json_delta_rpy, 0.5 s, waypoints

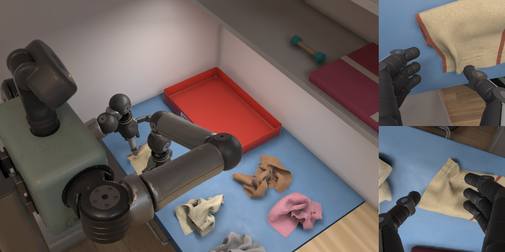R 387 45 67, 2 3 -100, -31 95 2, 63, tips 0 -41 145, 23 40 147, 0 39 146, -23 40 147. L 400 265 64, 14 0 -99, -37 -93 -5, 63, tips 0 41 145, 23 -39 147, 0 -39 147, -23 -39 147. Base. Camera -92 -763 1349, 41 55 -73, 81 -59 1

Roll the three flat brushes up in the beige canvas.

{"right": {"position": {"x": 29.9, "y": -10.4, "z": 3.7}, "rotation": {"roll": -1.1, "pitch": 1.6, "yaw": 30.7}, "thumb": {"thumb_x": 0.0, "thumb_y": -0.5, "thumb_z": 0.0}, "index": {"index_x": 0.0, "index_y": 0.4, "index_z": 0.0}, "middle": {"middle_x": 0.0, "middle_y": 0.9, "middle_z": 0.0}, "ring": {"ring_x": 0.0, "ring_y": 0.4, "ring_z": 0.0}}, "left": {"position": {"x": 33.0, "y": 3.7, "z": 3.7}, "rotation": {"roll": 3.8, "pitch": 2.6, "yaw": -32.7}, "thumb": {"thumb_x": 0.0, "thumb_y": 0.5, "thumb_z": 0.0}, "index": {"index_x": 0.0, "index_y": -0.4, "index_z": 0.0}, "middle": {"middle_x": 0.0, "middle_y": -0.4, "middle_z": 0.0}, "ring": {"ring_x": 0.0, "ring_y": -0.4, "ring_z": 0.0}}}
